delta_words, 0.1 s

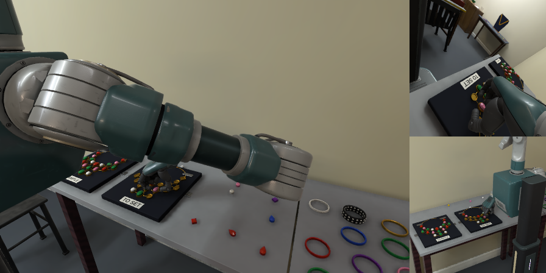R -178 447 587, -4 100 1, -99 -4 11, 16, tips 17 25 107, 17 68 107, 7 44 74, -10 41 65, -21 39 59. Base. Camera 491, -1 39 92, 100 3 0

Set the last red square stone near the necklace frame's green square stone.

R right 53 down 4 near 40 tipnear 1 ccw 9 tipright 1 close 1t500501499i500500500m500500499r500500500l500500500
